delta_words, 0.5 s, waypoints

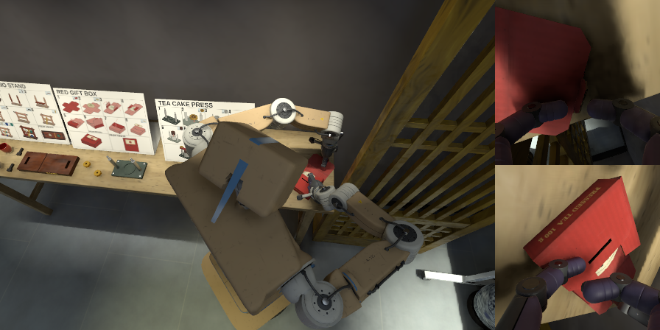R 204 1103 487, -10 84 54, -16 -55 82, 0, tips 0 0 146, 0 12 108. L 302 1137 641, 13 99 4, 43 -9 90, 16, tips 0 17 130, 0 -16 131. Base. Camera 1148, -5 88 48, 100 5 0

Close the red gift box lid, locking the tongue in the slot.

R right 1 down 4 tipaway 0 open 4t500490504i500501501 L left 1 down 10 away 4 tipleft 1 close 1t500500500i500500500 B500500500
